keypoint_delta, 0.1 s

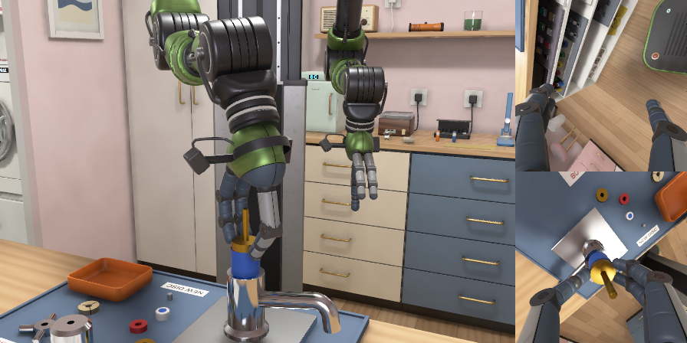R -13 227 601, -9 98 17, -49 -20 85, 28, tips 0 -22 145, 12 24 147, -12 23 147. L 214 291 1008, -2 90 -44, 3 44 90, 126, tips 0 75 145, 12 -74 147, -12 -74 147. Base. Camera 375, 0 22 97, 100 0 0

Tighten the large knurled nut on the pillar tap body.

R500500502503500495496499500t500497500i500502500m500503500 L500500500500500500500500500 B500500500
